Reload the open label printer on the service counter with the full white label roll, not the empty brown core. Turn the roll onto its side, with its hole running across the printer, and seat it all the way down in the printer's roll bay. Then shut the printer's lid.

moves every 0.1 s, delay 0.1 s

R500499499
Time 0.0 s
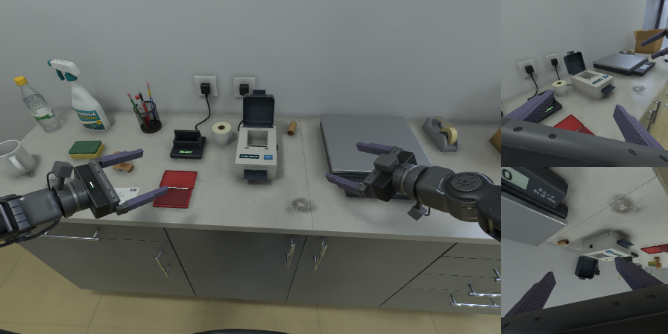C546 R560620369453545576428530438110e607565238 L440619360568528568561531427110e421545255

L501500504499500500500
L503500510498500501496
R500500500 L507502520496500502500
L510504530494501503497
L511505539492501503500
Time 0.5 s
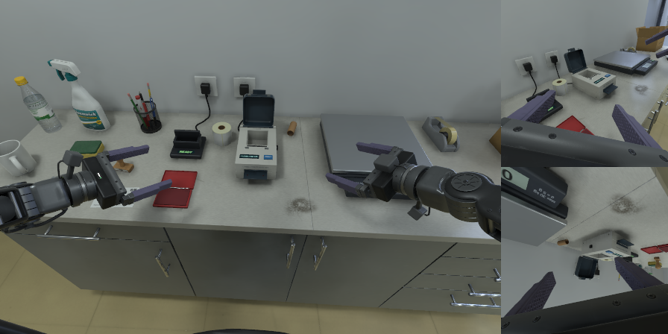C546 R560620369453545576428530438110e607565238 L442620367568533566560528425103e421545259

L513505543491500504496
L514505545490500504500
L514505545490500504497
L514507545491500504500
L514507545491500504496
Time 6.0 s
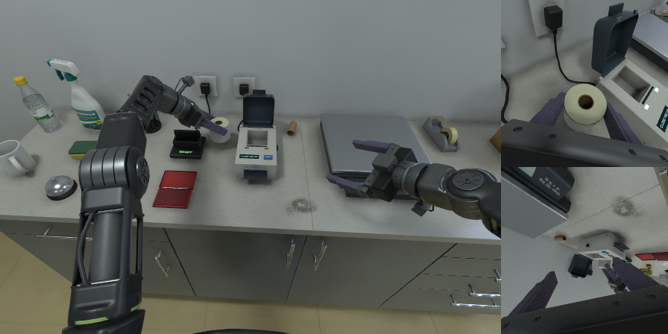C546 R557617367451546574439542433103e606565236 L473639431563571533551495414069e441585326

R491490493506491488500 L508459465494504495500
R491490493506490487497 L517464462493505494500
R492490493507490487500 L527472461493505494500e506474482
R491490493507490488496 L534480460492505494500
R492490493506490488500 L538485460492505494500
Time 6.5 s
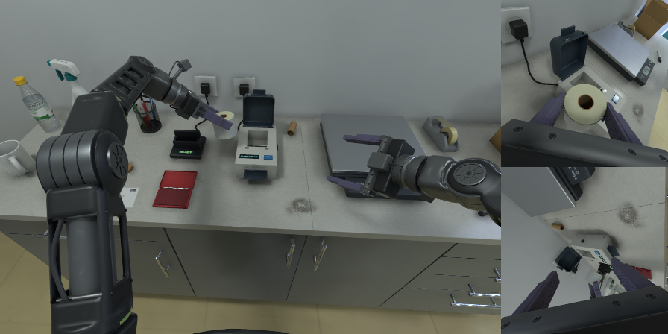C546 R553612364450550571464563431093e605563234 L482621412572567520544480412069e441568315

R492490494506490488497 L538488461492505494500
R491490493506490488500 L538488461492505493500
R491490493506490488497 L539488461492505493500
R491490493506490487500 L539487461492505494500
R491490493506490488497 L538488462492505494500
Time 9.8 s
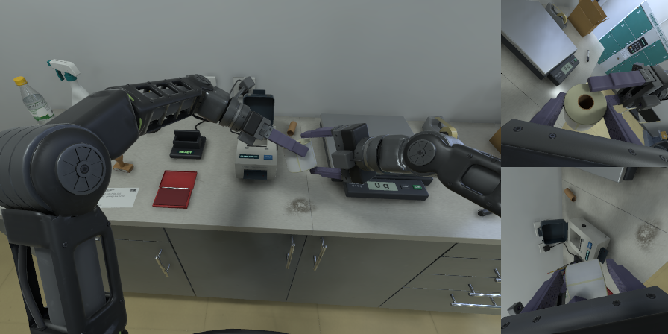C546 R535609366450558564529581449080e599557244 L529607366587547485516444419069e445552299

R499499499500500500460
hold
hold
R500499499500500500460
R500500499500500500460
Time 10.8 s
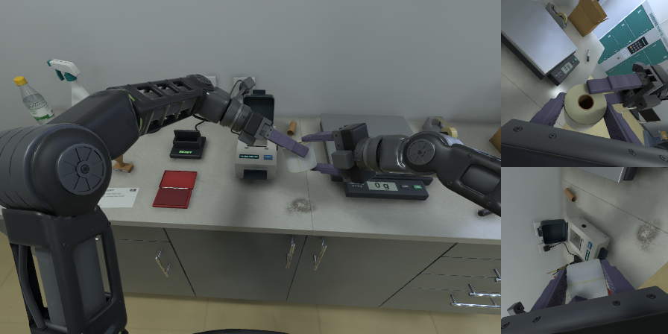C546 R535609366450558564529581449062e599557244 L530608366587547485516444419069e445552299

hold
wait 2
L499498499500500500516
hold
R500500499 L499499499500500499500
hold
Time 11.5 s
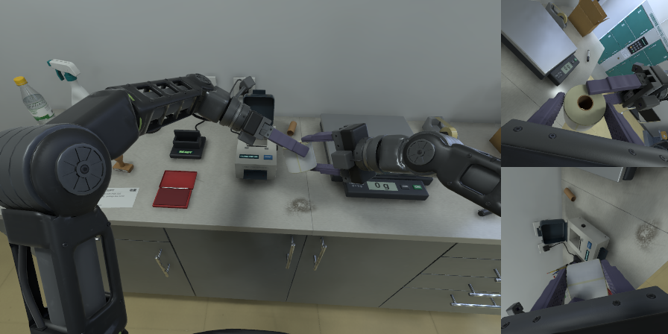C546 R535610366450559564529581449062e599557244 L529607366587547485516444419078e446552299

hold
hold
L496497499
L489494501
L479489503500500500505
L468484504501499500500
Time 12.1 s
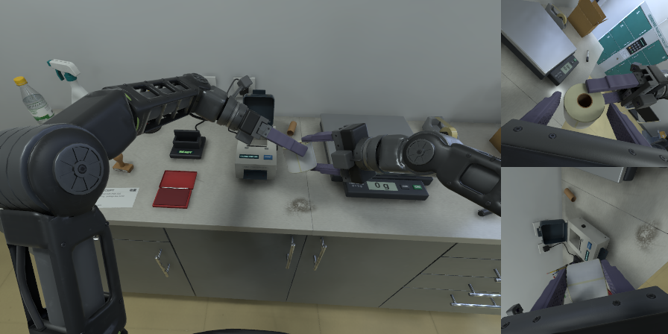C546 R535610366450559564530581449062e599557245 L527606366587546485516443419085e445552298

R498499500501500498500 L461487505503496502509e481496488
R496499503501499496500 L460495506505491505500
R494500508502497493500 L462504506507488507511
R492501513503495489500 L466508505509487507500
R491502516503495486500 L469510505509487507500
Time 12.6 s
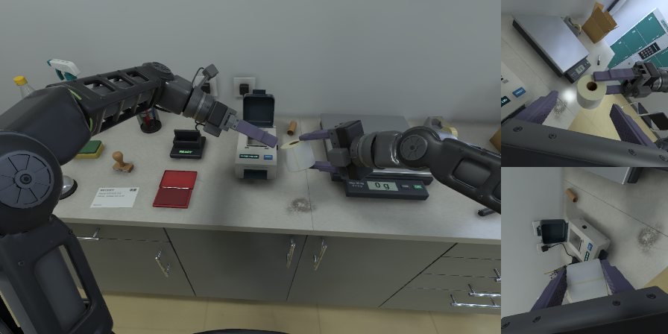C546 R534610368452561563536579451062e596554247 L508603370585552499529451418097e436548289

R490503518504495484500 L468510505508486508500
R489503519504494483500 L468509504508486508505
R489502519504493483500 L469509504509487508500
R490501520504494484500 L469509505509487508503
R490501521505494484500 L468509504509486508500
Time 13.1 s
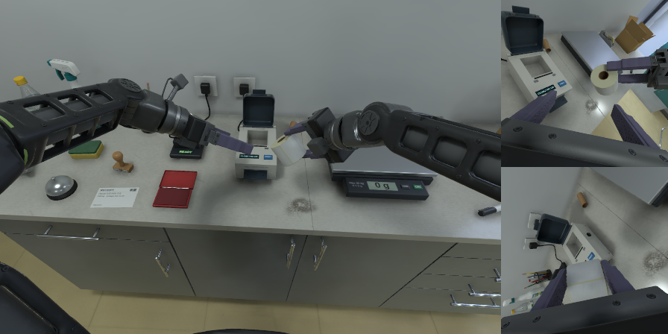C546 R528612379465570562564567461062e576544257 L491608373574561529556470423102e428544272

R489502521505494483500 L468509504509486507500
R489503521504494483500 L469508504508486507500
R489504522504494484500 L470508504507487507504
R488505524504494484500e460504519 L472507503507488507500
R487506526504494483500 L478506502506490506500
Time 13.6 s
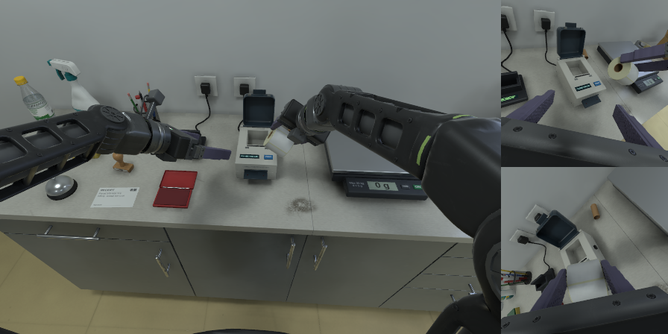C546 R523614391480574564586545474062e551541267 L473613376554563556577490437109e423545258

R485507528504494483500 L485503501505493504500
R483509532504494484500 L491501500503496502500
R481512536505494484500
R480515537504494485500 L500500499
R481515536504495488500
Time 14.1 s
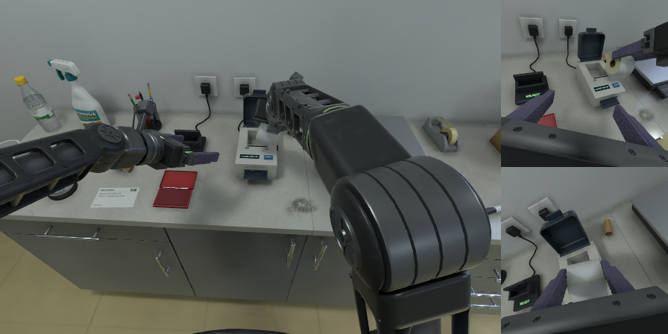C546 R513620409496573568598516488062e528549282 L466616377543561566584500446109e422545253

R484512530503496490500
R490507520503497493500
R495503511502498496500
hold
hold
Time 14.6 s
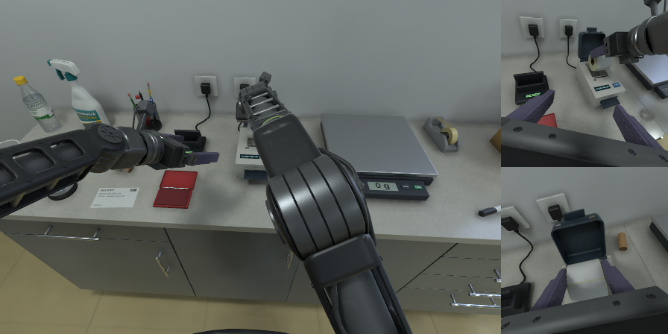C546 R506627423504571571600500495062e518561293 L466616377543561566584500446109e422545253

hold
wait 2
R501498499
R502497499 L502499499
R503497499
L502499499500500501500
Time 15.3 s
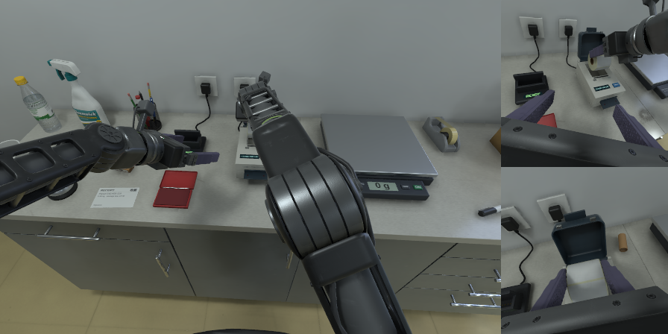C546 R506627423504571571600499495062e518561293 L466616377543561566584500446109e422545253

hold
hold
R501504499
R501510500
R501514500
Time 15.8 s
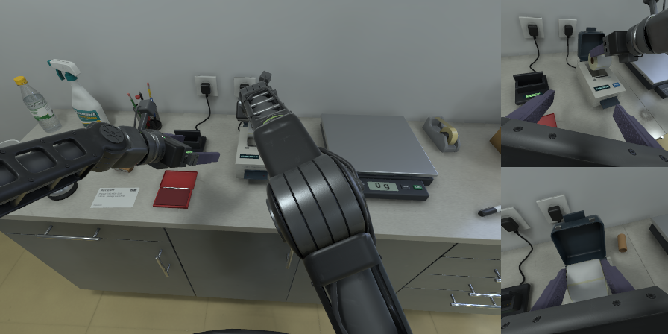C546 R506627423504571571600499495062e518561294 L466616377543561566584500446109e422545254

R501516499
R502516499
R501515499
R501513498
R501511498
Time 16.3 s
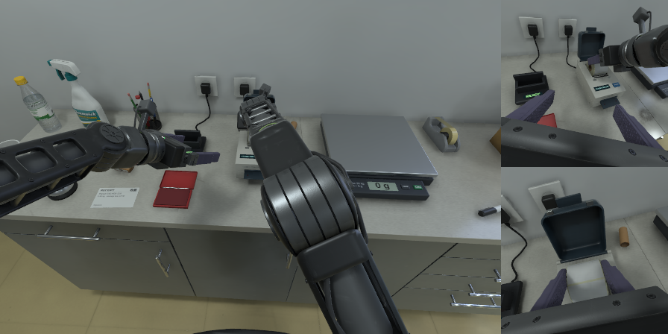C546 R506636424504571571600499495062e516564295 L466616377543562566584500446109e422545253

R501508499
R501506499
hold
hold
hold
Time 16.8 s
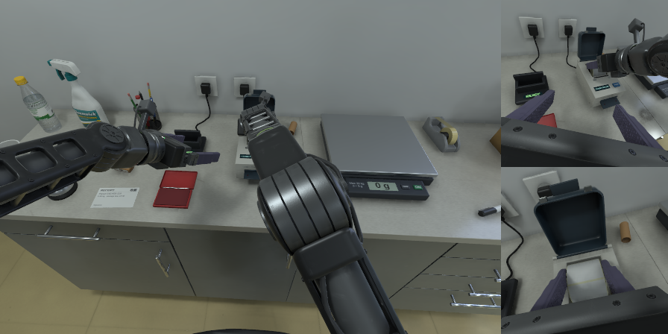C546 R506641424504570571600500495062e516565296 L466616377543561566584500446109e422545254

hold
R501500498
R501501498
hold
hold
R501501499499500500512
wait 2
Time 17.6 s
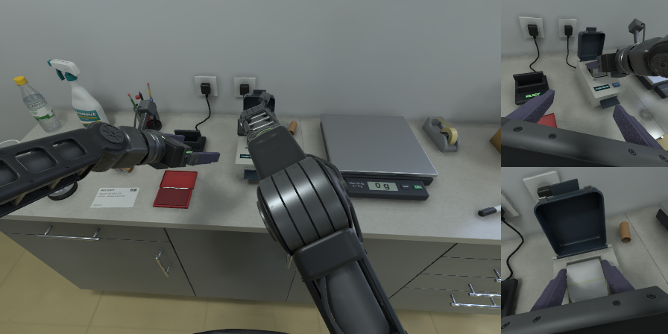C546 R506641424504570571600500495062e516565296 L466616377543561566584500446109e422545254

R501501498500500500500
hold
hold
R501495499
R500488500502499500500
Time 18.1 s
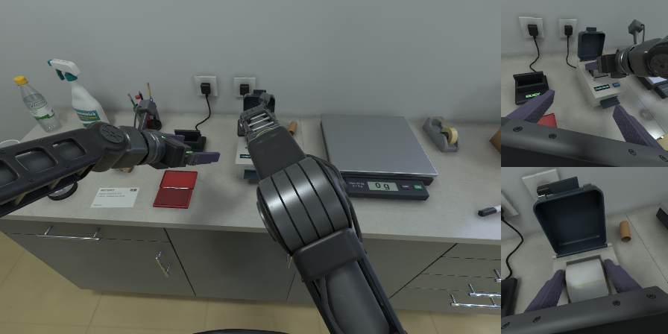C546 R506641424504570571600500495074e515565296 L466616377543561566584500446109e422545254

R500478501503497500495
R500467502504495501500
R500459505506494501478
R501455511507493501500
R501455519507492501472
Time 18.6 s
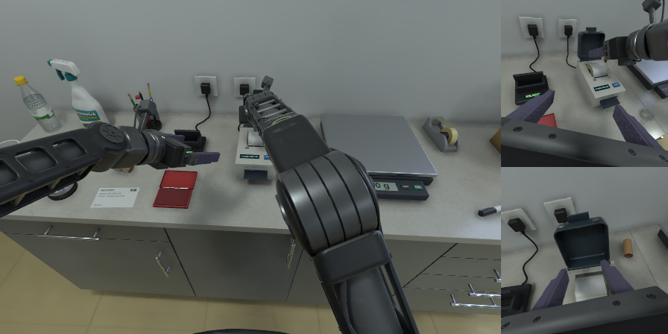C546 R505625426498564576600500503056e520560293 L466616377543561566584500445109e422545254

R501460527508492501500
R501468535508492501472
R502476541508492501500
R503487542507494501483
R502499538505495501500
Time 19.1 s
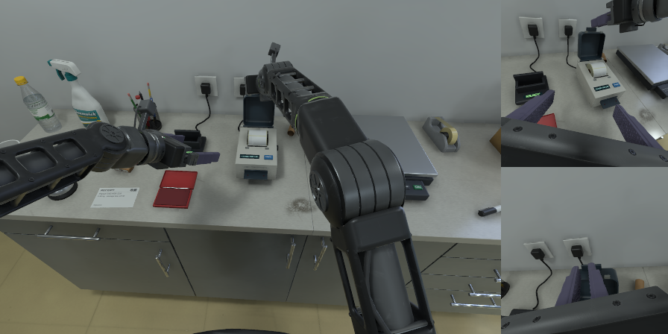C546 R506608444485554583599500517012e532563303 L466616377543561566584500446109e422545254

R501509531504496500500
R502516523
R501517513
R500515503
R500509497
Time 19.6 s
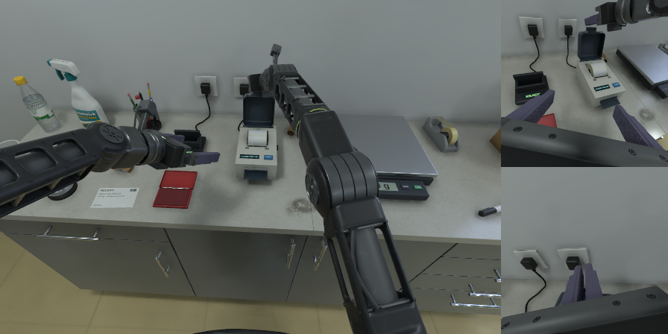C546 R507614458482550584598499521006e535580316 L466616377543562566584500446109e422545253

hold
R501501498
hold
hold
R501499492
R500496484
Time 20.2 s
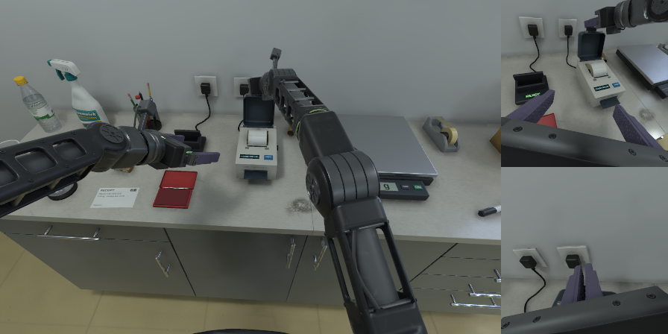C546 R507616457482550585598499521006e536579316 L466616377543561566584500446109e422545253

R500494477
R500495472
R499497468
R499499466
R499503466
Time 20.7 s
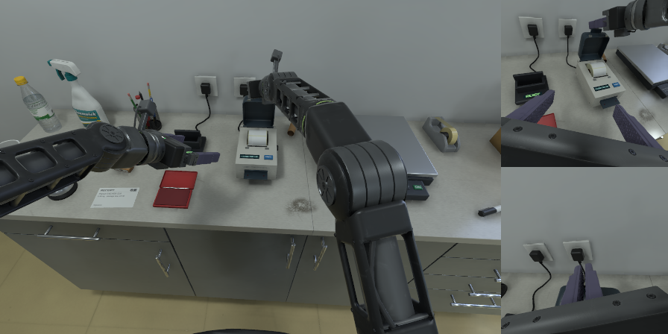C546 R506612446482549585598500521006e536564306 L466616377543561566584500445109e422545254

R499506466
R499509468
R499511471
R500512474
R500513477
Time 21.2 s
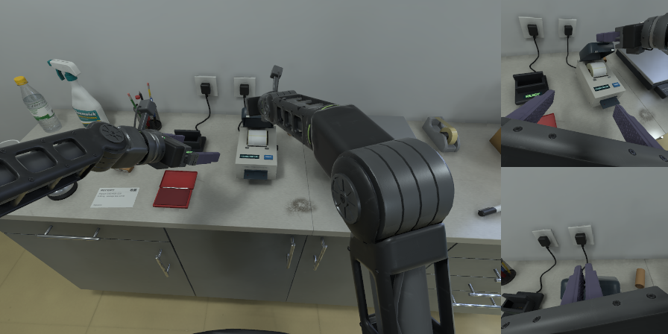C546 R505616428482550585598499522006e535553293 L466616377543562566584500445109e422545254

R500513480
R500513483
R500512485
R500511487
R500511489
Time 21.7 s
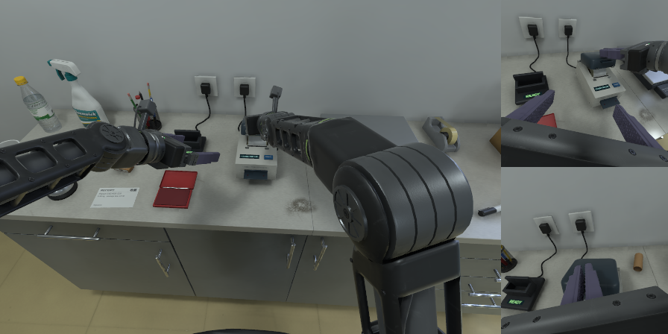C546 R504623418482550585598499521006e534550287 L466616377543562566584500445109e422545254

R500511490
R500510491
R501509492
R501508493
R500507494
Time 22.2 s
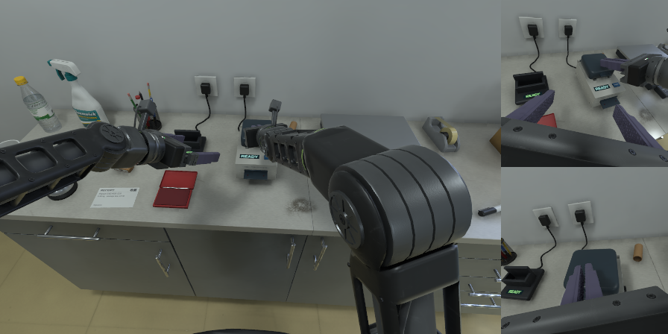C546 R504629414482550585598499521006e532550286 L466616377543562566584500446109e422545254

R500506495
R500505495
R500503496
hold
hold
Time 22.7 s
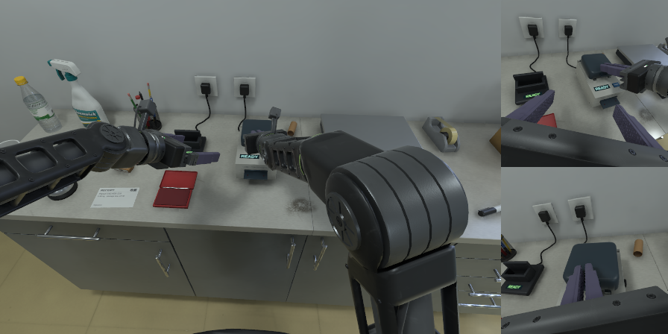C546 R504632412482550585598499521006e532550286 L466616377543561566584500446109e422545254

R502502499
R502501499499500500503
R502495496
R502487493499500500526
R503477487
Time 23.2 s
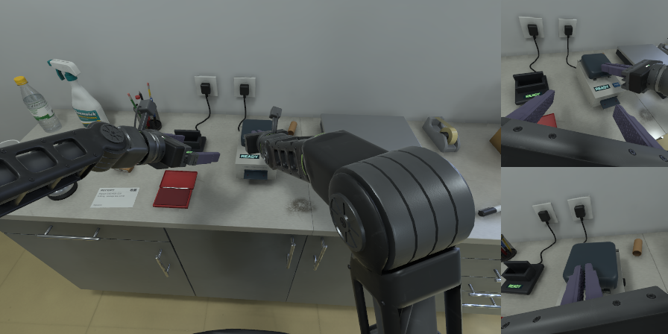C546 R504631411482550584598500521006e532550285 L466616377543562566584500446109e422545254

R505473480500500500540
R506475476500500500540
R506479475500501500540
R506481475500501500540
R506482476500500500540
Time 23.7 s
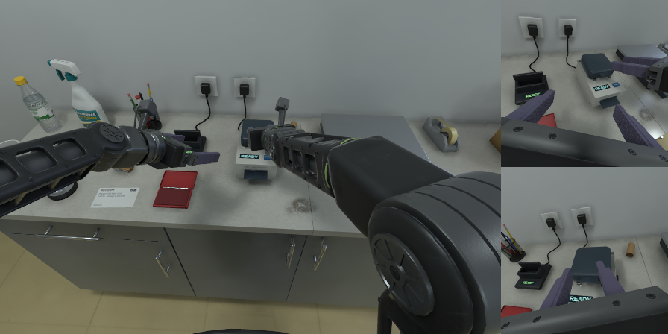C546 R507618399482550585598500521049e536543271 L466616377543562566584500445109e422545254

R505485481500500500540
R504490486500500500540
R502494492500500500538
hold
hold
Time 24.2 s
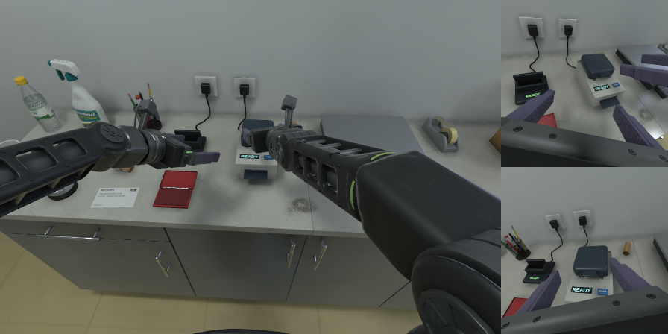C546 R508613392481550584598500522094e539541261 L466616377543562566584500445109e422545254

hold
hold
hold
hold
hold
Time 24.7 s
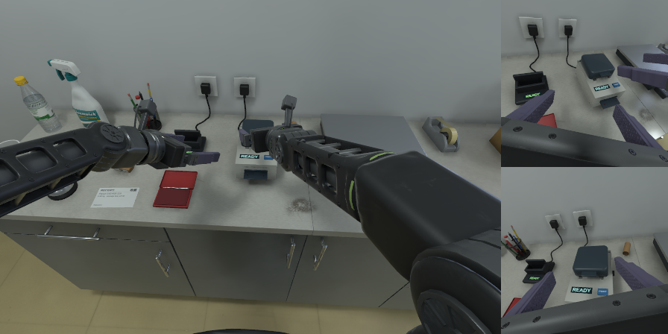C546 R508613392481550584598500522110e539541261 L466616377543562566584500446109e422545254

hold
hold
hold
hold
hold
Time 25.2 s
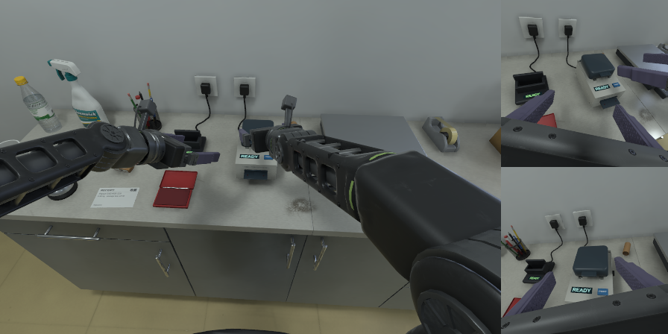C546 R508613392481550584598500522110e539541261 L466616377543562566584500446109e422545254

done
